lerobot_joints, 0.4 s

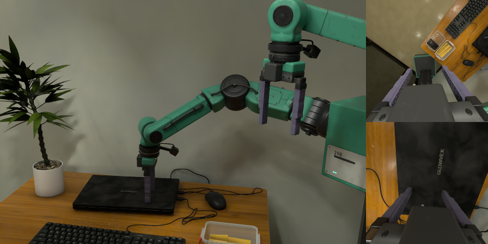R joints -58 118 18 63 126 -61 22, 412 -572 37, 0 0 -100, -64 -77 0, 80. L joints 147 -4 -103 62 148 -104 67, 383 -68 410, 0 0 -100, 0 -100 0, 80. Torso joints 673. Camera 1041 496 669, -55 -78 -29, -82 58 1
{"right_j1.pos": -58.5, "right_j2.pos": 117.9, "right_j3.pos": 18.3, "right_j4.pos": 62.6, "right_j5.pos": 126.5, "right_j6.pos": -61.4, "right_j7.pos": 21.6, "right_grip.pos": 100, "left_j1.pos": 147.0, "left_j2.pos": -4.2, "left_j3.pos": -102.6, "left_j4.pos": 62.0, "left_j5.pos": 147.8, "left_j6.pos": -103.7, "left_j7.pos": 66.9, "left_grip.pos": 100, "t1.pos": 672.9}

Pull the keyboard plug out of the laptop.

{"right_j1.pos": -21.8, "right_j2.pos": 117.8, "right_j3.pos": -14.1, "right_j4.pos": 88.4, "right_j5.pos": 122.4, "right_j6.pos": -56.5, "right_j7.pos": 29.9, "right_grip.pos": 43, "left_j1.pos": 147.3, "left_j2.pos": -3.8, "left_j3.pos": -102.5, "left_j4.pos": 62.5, "left_j5.pos": 147.9, "left_j6.pos": -103.6, "left_j7.pos": 67.0, "left_grip.pos": 100, "t1.pos": 672.7}
